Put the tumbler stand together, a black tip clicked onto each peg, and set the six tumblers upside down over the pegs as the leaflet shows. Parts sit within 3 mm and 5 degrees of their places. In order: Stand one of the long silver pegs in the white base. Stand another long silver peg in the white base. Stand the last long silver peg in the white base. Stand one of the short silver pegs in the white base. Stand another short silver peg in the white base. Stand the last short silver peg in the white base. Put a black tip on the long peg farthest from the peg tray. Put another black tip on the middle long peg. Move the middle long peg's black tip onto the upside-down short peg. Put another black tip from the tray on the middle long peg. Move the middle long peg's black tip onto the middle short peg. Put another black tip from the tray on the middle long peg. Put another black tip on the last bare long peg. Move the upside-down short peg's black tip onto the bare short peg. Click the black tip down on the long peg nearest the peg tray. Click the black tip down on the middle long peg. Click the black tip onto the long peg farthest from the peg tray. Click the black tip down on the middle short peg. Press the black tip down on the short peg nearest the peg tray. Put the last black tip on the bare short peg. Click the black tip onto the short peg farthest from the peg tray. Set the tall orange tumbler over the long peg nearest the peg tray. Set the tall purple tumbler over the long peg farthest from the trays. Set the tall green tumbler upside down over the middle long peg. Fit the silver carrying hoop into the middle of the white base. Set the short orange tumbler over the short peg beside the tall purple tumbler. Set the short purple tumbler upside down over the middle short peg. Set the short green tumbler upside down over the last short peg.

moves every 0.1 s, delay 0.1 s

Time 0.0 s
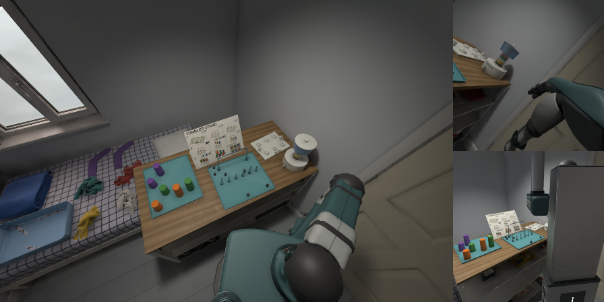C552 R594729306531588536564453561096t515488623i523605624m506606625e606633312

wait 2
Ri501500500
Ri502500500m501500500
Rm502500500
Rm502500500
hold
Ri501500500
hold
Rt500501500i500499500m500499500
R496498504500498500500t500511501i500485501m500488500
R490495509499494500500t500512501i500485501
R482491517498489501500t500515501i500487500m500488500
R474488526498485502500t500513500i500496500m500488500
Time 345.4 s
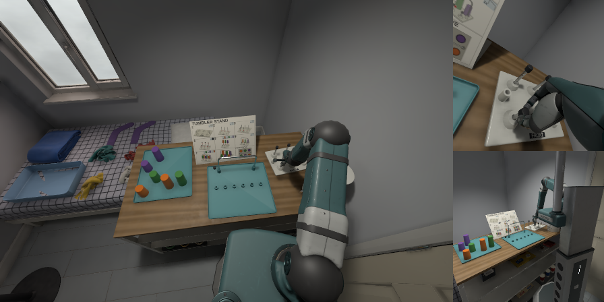C552 R590719394500600500531500595005t516531624i516560625m507544571e573587329

R505481501500501500500m500500497
R515476503499502500500t501509498m500500497
R528477507500504500500
R541484509500506500500m500500497
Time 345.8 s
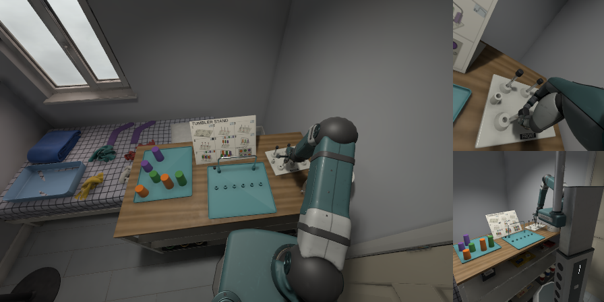C552 R594710395500600500533500594005t515532624i516559625m507544568e574581327

R550494510500508500500
R553503511500508500500
R551509511500507500500m500500497
R549513511500506500500
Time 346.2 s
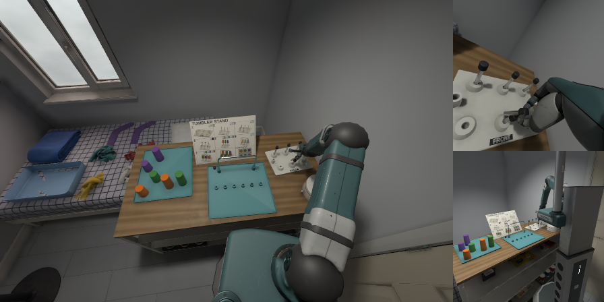C552 R614709400500600500543501590005t515532624i516559625m507544565e582584325

R541513509500505499500
R529509506501504499500
R518505503
R510502501
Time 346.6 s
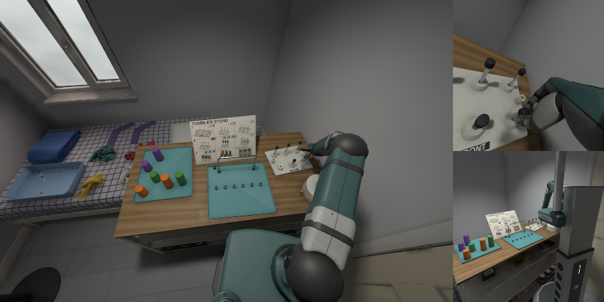C552 R629713404500600500549500587005t515532624i516559625m507544563e589595325

R505502500
hold
hold
hold
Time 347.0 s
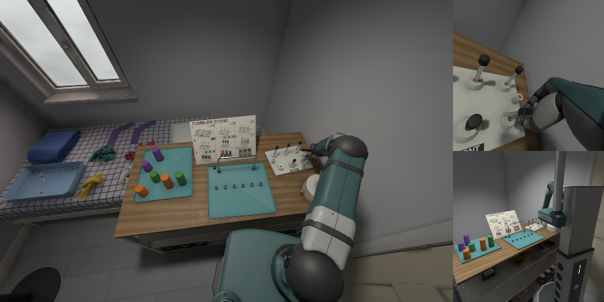C552 R631714404500600500549500587005t515532624i516559625m507544563e590597325

R500503501
R501507502
R501509501
R501509500
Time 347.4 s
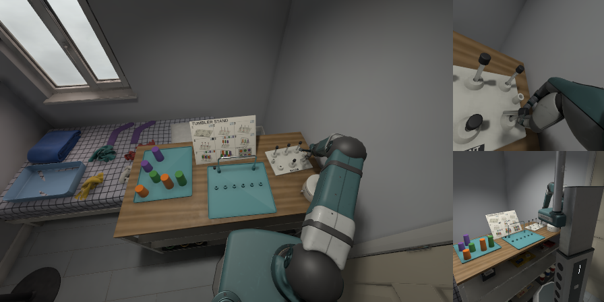C552 R632716405500600500549500587005t516531624i516559625m507544563e590599325

R500509500
R501510500
R501509499i501493498m500501500
hold
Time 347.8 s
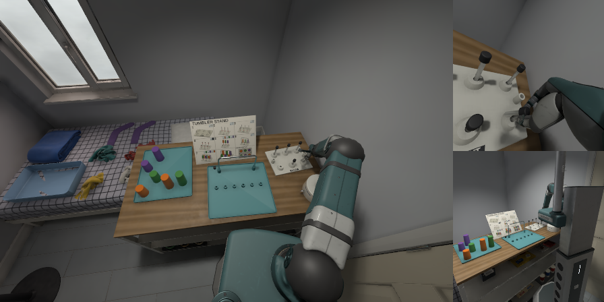C552 R632717405501600500549500587004t516532624i516557624m507544563e590601326

hold
hold
hold
R498499500
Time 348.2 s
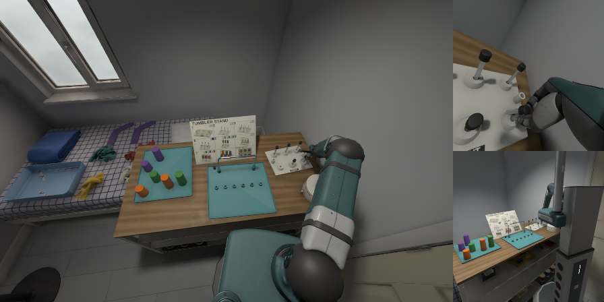C552 R632718405501600500549499587004t516532624i516557624m507545563e590601325

R497494500
R497487501t501507498i501495499
R497480502t500504499i500498500m500500501
R496473503500499500500t500503499i500498500m500499502
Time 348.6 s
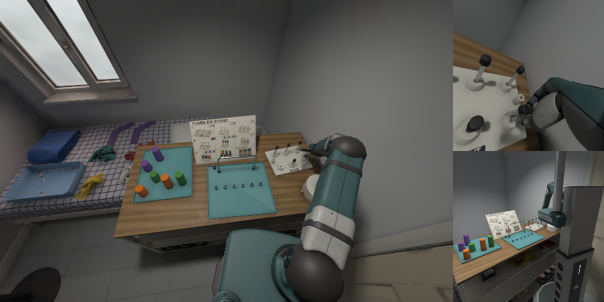C552 R631714405500600500549500587003t516533624i516558625m507545563e590598325

R495469503m500499503
R494467502499498500500i501496499m500499503
R490469499499496499500i501495499m499500503
R479476495499492496500
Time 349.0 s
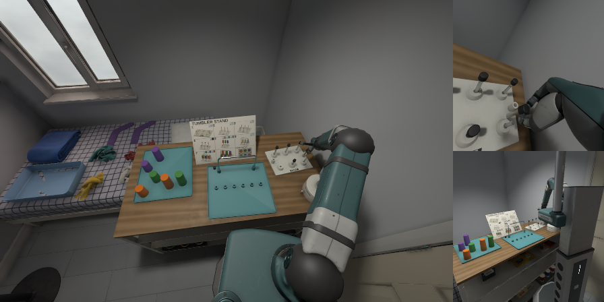C552 R628701406501600500547500588003t515533624i516559626m507544566e587589323

R468484492498487493500
R464495491498484492500
R465504491498484492500t501505499
R467511492498484492500t501504500i500497499
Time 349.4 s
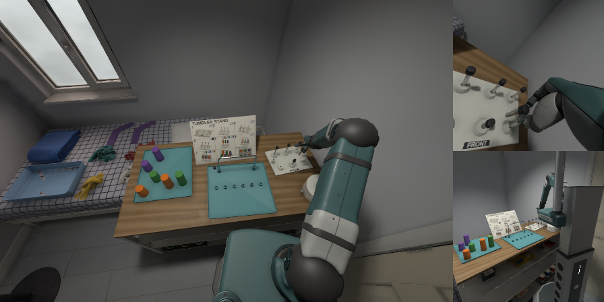C552 R616696402511599499529498596003t515533624i516558626m506544567e582578322

R468514492498484491500
R469516492498484491500
R469517491499484491500
R469519491499485491500
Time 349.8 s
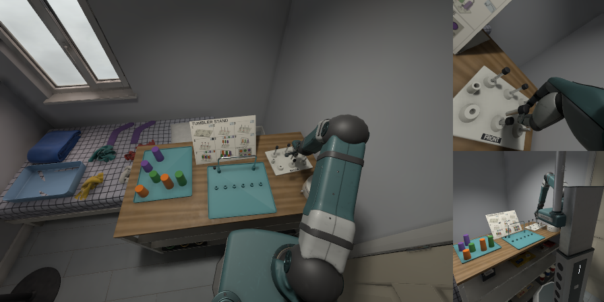C552 R603702399525597501505498600003t516533624i516559626m506544567e576577324

R469519492499486493500
R475516493499490495500
R482512495500493497500
R489508497500496498500
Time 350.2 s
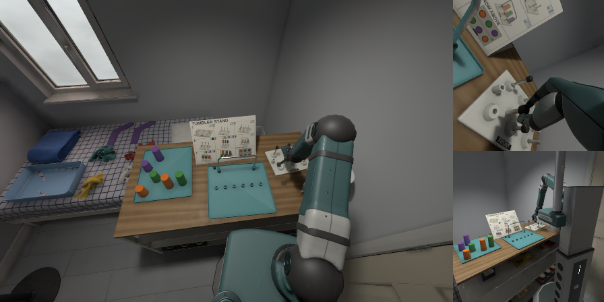C552 R593709395534594505487499599003t516533624i516559626m506544567e571579326

R494504499500498499500
R497501499500499500500
hold
R500500500
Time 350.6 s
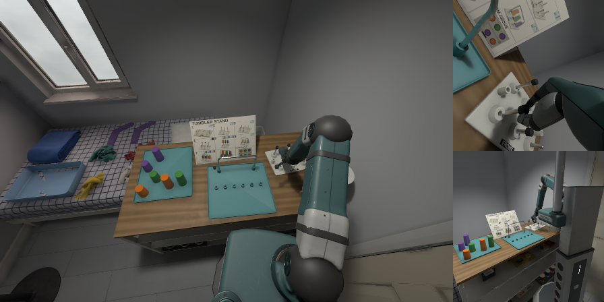C552 R590711395535593506484499599003t516533624i516559626m506544567e570581327

hold
hold
hold
R500501500500501501500
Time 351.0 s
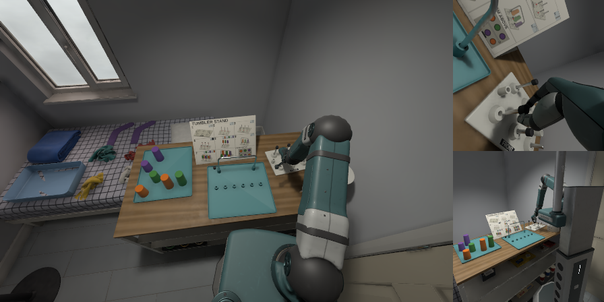C552 R590711395535593506484499599003t516533624i516559626m506544567e570581328

R501502500500503502500
R501503500500504503500
R501503500499504503500
R501503499499504503500
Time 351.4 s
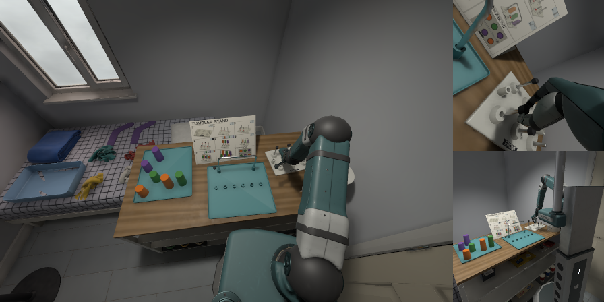C552 R590712395532595505488499599003t516533624i516559626m506544567e570581328

R502503499500504503500
R502503500500504503500
R501503500499503503500
R501502500499503503500
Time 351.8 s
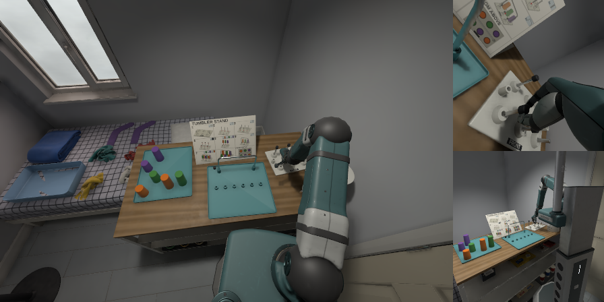C552 R591713395528596502494499600003t516533624i516559626m506544567e571582328

R501502499500503502500
R501502499
R500501500500501501500
hold
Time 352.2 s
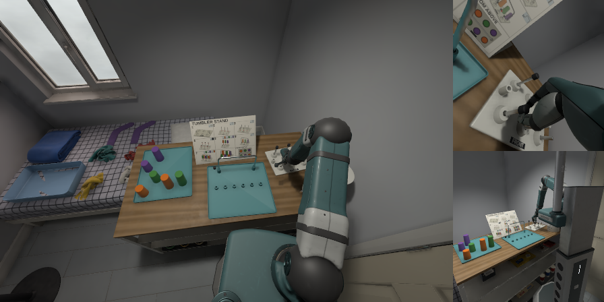C552 R591714394525597501498500600003t516533624i516559626m506544567e571583328

R500500500t500503499
hold
hold
hold
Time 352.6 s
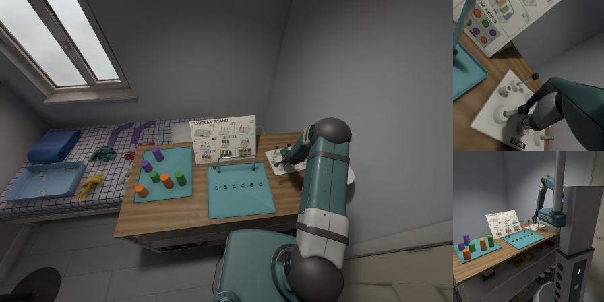C552 R591714394525597501498500600004t516533624i516559626m506544567e571583328

hold
R499502500
R498503500
R498503500
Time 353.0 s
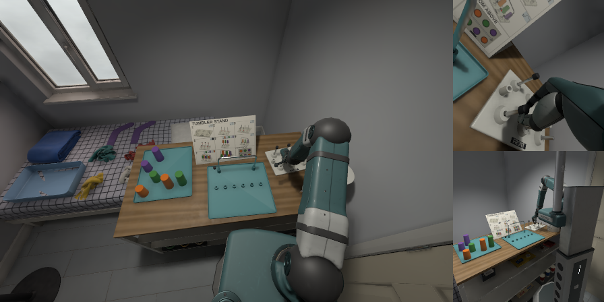C552 R591715394525597501498500600004t516533624i516559626m506544567e571584328

R499503500
R500503500
R500502500
R500501500
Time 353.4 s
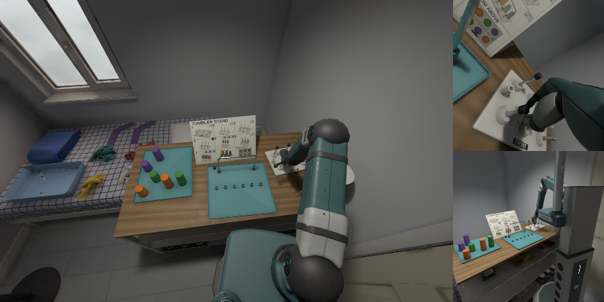C552 R590716394525597501498500600004t516533624i516559626m506544567e571585329

hold
hold
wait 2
R501502500
R502505499
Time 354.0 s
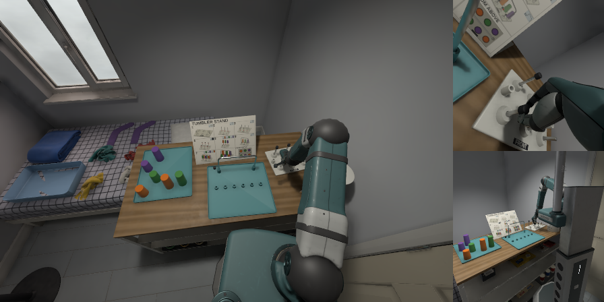C552 R591717394525597501498500600004t516533624i516559626m506544567e571585329

R502506499
R501506500t499505499i501495499
R501504500
R500503500
